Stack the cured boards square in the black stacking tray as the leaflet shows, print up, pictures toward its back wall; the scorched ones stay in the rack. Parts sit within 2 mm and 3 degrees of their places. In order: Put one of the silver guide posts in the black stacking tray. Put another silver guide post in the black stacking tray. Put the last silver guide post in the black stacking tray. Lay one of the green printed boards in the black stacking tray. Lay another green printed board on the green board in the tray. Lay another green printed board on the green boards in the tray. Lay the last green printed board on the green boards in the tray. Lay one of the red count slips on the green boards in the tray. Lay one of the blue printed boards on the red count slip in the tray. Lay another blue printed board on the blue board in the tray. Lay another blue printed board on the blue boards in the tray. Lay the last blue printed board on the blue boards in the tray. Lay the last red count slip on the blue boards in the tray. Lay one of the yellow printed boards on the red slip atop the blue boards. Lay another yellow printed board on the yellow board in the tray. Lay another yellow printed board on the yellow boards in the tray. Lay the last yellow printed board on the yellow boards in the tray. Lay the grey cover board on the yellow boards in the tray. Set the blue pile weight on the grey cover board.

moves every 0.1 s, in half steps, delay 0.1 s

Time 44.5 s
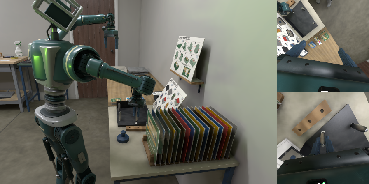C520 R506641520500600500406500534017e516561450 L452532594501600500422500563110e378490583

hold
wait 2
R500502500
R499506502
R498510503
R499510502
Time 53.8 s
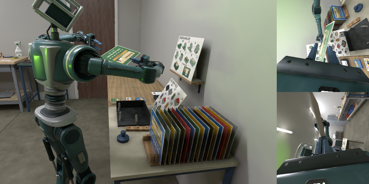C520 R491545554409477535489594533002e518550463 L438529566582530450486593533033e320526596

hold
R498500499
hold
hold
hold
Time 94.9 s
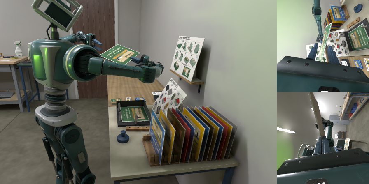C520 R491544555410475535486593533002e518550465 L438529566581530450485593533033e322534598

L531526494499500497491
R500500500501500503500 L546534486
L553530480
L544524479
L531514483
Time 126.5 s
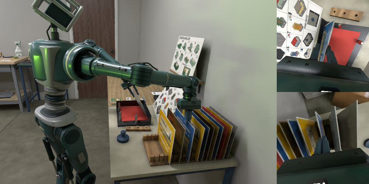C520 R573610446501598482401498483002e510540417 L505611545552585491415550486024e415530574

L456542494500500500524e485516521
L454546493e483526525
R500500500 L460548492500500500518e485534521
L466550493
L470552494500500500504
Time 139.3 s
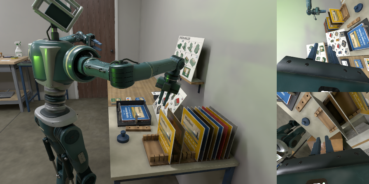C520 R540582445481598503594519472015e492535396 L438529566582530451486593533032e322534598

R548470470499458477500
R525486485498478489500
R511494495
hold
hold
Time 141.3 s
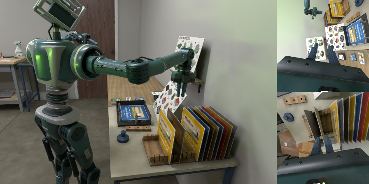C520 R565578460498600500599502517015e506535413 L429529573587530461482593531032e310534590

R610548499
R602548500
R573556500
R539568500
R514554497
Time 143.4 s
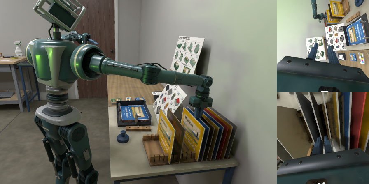C520 R590610459498600500598502518006e520544437 L430529573587530461482593531032e310534590

hold
R502500501
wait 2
R502484501
R502464501500500500500
R504434501
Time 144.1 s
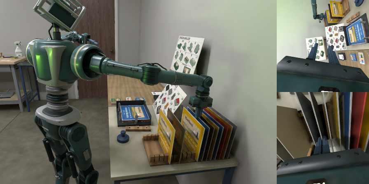C520 R590609460497600499598503517002e520544437 L430529573587530461482593531032e310534590

R504410501500500500500
R504388501500500500500
R503376502
R503372502
R505370503
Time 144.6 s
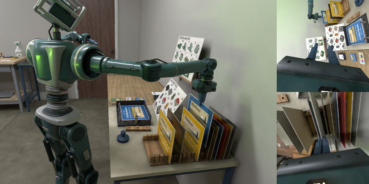C520 R591585460497600499598503517002e521539439 L430529573587530461482593531032e310534590

R505372503
R502378508502500501500
R483412527508504503500e501446527
R467448550512506504500e492474480
R453476567518508505500e491500453
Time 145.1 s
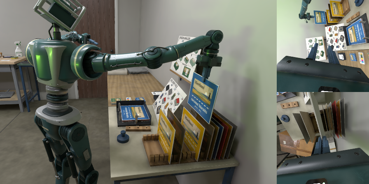C520 R591554462496600503599503516002e523526451 L430529573587530461482593531032e310534590

R437490590528510509500e489516446
R425498608533514513500e488528448
R417498616535514512500e490530454
R416496614534514514500
R413494612531512519500
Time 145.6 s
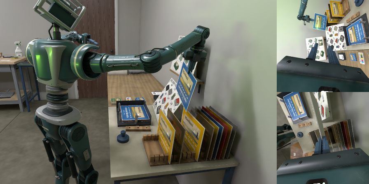C520 R575551485491596525599507508002e520530438 L430529573587530461482593531032e310534590

R409492610527508524500
R404492606523504530500
R401490601519500535500
R397488596516496540500
R395486595514496544500
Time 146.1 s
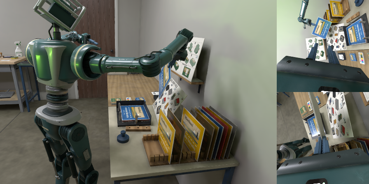C520 R551549512474585546596527505002e520533436 L430529573587530461482593531032e310534590

R395486595514494544500
R393488594513492545500e509498533
R392490593511490551500
R394492590508486559500
R394498587507480568500
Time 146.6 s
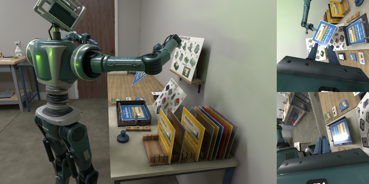C520 R524545536441562551578561515002e523533444 L430529573587530461482593531032e310534590

R393500584505478574500
R393500584504476576500
R397500582504474576500e501546600
R405500578504474576500e492556606
R420500566503478566500e484558596
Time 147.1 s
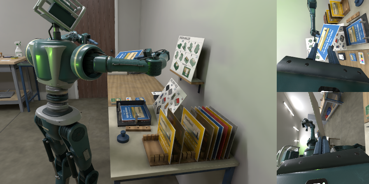C520 R496545558407510536521593529002e525541466 L430529573587530461482593531032e310534590

R443500548501484547500
R465498529501492527500
R485498511501496513500
hold
hold
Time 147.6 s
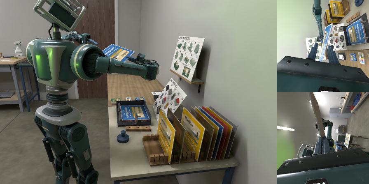C520 R483545569406474523482593531002e522551482 L430529573587530461482593531032e310534590

R500500500
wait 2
R500500500 L513514502
L529528503500500500492
L546532497
L551530489
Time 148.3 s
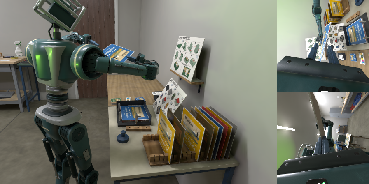C520 R483545569406475523482593531002e522551483 L432532573587530461482593531028e312535591

L544520486
L531512487500500500500
L515504493
hold
hold
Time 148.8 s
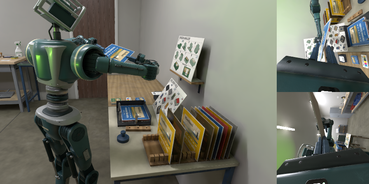C520 R483545569406474523482593531002e522551483 L442536571587530461482593531024e321535596

L498500499500500500475
hold
L500500500
hold
hold
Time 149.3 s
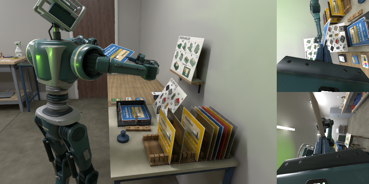C520 R483544569406474523482593531002e522551483 L442536571587530461482593531003e320535596

hold
hold
hold
R500500500500500500522
hold
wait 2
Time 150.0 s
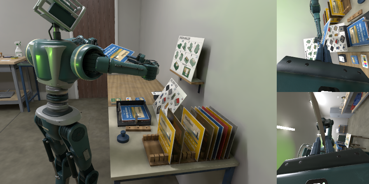C520 R483545569406474523482593531021e522551483 L442536571587530461482593531002e321535596

hold
hold
R508502498
R523506494
R551514486 L507506497499500502500
R581524478501500498500 L520516492498496506500
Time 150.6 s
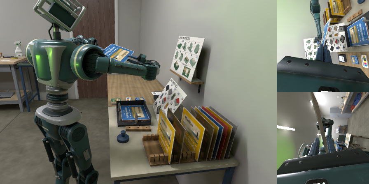C520 R486545568406474523482593531024e522552483 L442536571587530461482593531002e321535596

R583534468509498484491 L543534481497490515500
R557542457520492458500 L567556466495484525500e573426514
R530546450528486434500 L584570456493478531500e604396509
R516550445534484419500 L591578453493476534500e629376492
R512550445533484413500 L591580453494476537500e651380471
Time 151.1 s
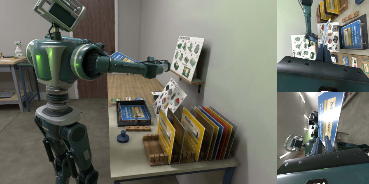C520 R501556558401504516511589545015e522549483 L457549564584545470460589523002e335522598

R513542450525486411500 L591582453494476537500e659406457
R514534456515486408500 L591580453494474537500
R517524461508486408500 L591580453493474534500
R523520463505482409500e500444461 L592578455493474534500
R529516462505472411500e498452474 L592578455493474534500
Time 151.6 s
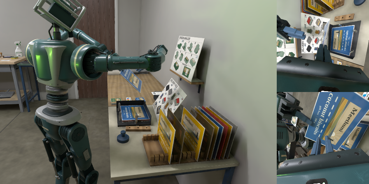C520 R505565546433573509561548563015e525536470 L482570551570569483430571505002e375503588

R533512462504462417500 L589576452493476534500
R535510463501460421500 L584578453494478530500
R531508473500464434500 L562576463494484523500
R523504482500474454500 L531568480496492512500
R511502491498486474500 L509548494
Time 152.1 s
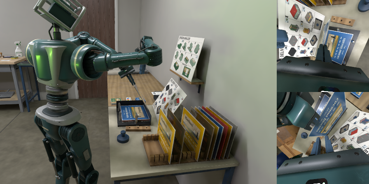C520 R513568538493600500556504583015e524527464 L501590540552585490414550487002e406516573

R503500495 L500524500
R501500498499498497500
L500500500500498500500
R500500500
hold
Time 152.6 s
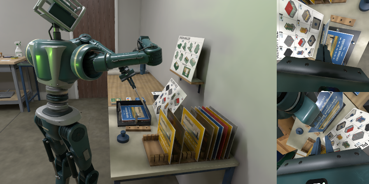C520 R514568537501600500553500585015e524526463 L502595540551585490414550486002e409520571

hold
L502518504
L503536507501500498500
L506552509501498498500e507542505
L508556510e503556509
L508544513e504554508
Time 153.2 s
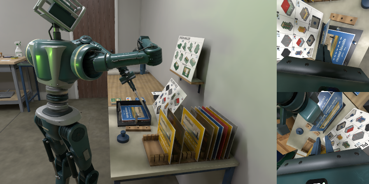C520 R514568537500600500553500585015e524526463 L502601541552585491415550486002e410525572

L509524516e501536506
L506510512e501520503
L504506505501500498522
L502502504
hold
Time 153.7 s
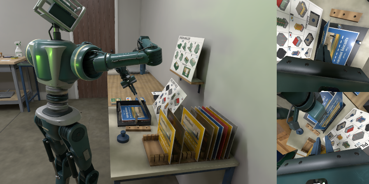C520 R514568537500600500553500585015e524527463 L504608544552585491415551486003e410533573

hold
L500502500
hold
L497504498500500500513
L479518495
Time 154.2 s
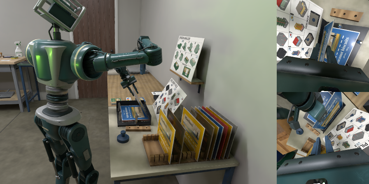C520 R514568537500600500553500585015e524527463 L504609545552585492415551486024e410534573

L460536494500500500522
L453546494e481518524
L459548493497500501516e481532524
L463550494e485532519
L469552493500500500504e489532509
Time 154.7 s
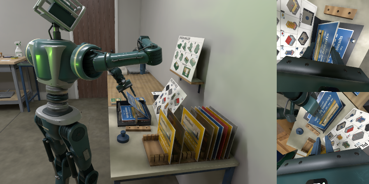C520 R514568537500600500553500585015e524526463 L496617543552585491415551486057e407536577

L472554495e488544511
L473556496e486554510
L475556497
L481554496
L486550495
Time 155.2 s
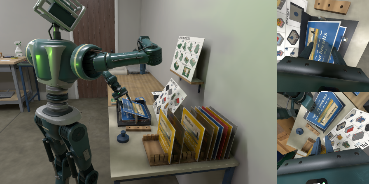C520 R514568537500600500553500585015e524526463 L488632542552585491415551485062e404547580

L490544498
L493536500
L493528500
L491516499
L487504498
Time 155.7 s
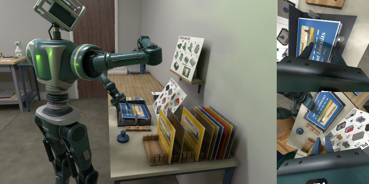C520 R514568537500600500553500585015e524526463 L485643542552585491415551485062e403555579

L482498497
L481498496
L488500496
hold
hold
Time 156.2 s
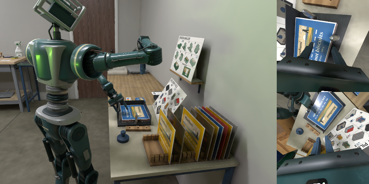C520 R514568537500600500553500585015e524526463 L482643541552585491415551486061e400556580

L502484501
L503464502
L509430504e505442511
L508406506499500502460
L491400520499494504460
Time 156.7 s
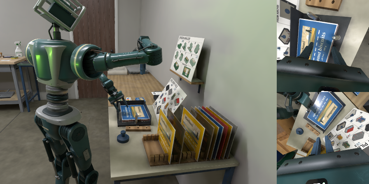C520 R514568537500600500553500585015e524526463 L482636541552585491415551485061e400551582

L461414539499488509460
L433430558496482512468
L415444570495478514500
L406450576494476515500e415440541
L405450573496476517500
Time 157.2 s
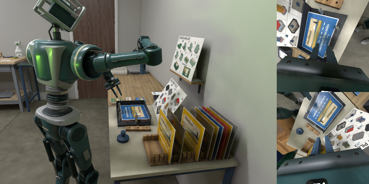C520 R514568537500600500553500585015e524526463 L471614552547588495414544474020e389532591

L404450575496474517500
L404450575495474518500
L403450576495476518500
L403448576496476517500e398460507
L404450575496474517500e401464499
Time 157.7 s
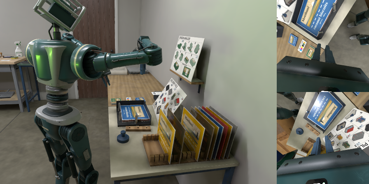C520 R514568537500600500553500585015e524526463 L446601571534594500417531454015e364519598

L405450573496474517500e404472494
L404450575495476518500e405480490
L404450575495476518500
L404450575496476517500
L404448575497476518500
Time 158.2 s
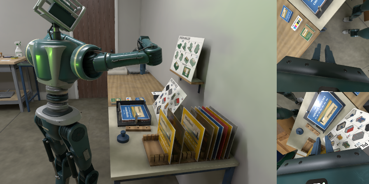C520 R514568537500600500553500585015e524526463 L421587590521598502426517435015e338513596

L403448576497474518500
L404450575495474518500e441492476
L405450573496476517500
L414454567497478515500
L433466551498482513500
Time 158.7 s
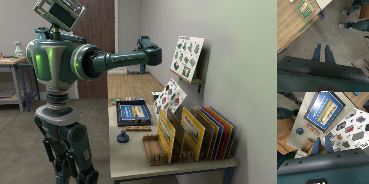C520 R514568537500600500553500585015e524526463 L397573609507600501440505420015e321512590

L457480534498488510500
L480490518
L493498507
hold
hold
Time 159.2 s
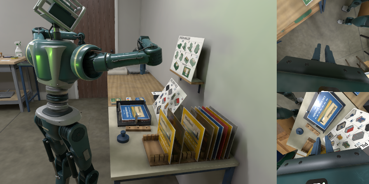C520 R514568537500600500553500585015e524526463 L387568616500600500447500415015e317512589

hold
L500500500 B500500497
B500500491
R500500500 B500500484
B500500478
B500500471
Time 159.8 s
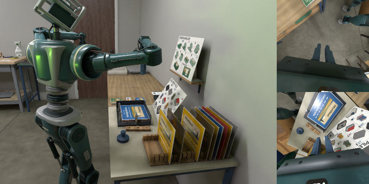C520 R515568534500600500555500584015e524526460 L390568616500600500445500417015e320512591

B500500465
B500500459
B500500453
B500500447
B500500442
